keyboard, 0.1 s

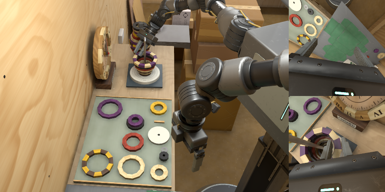R -33 952 1304, -52 72 -47, -68 -1 73, 28. L 118 696 480, 0 100 0, 37 0 -93, 110. Base. Camera 1091, 0 70 71, 100 0 0

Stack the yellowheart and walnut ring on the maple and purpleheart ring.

R> d2 r8 w3
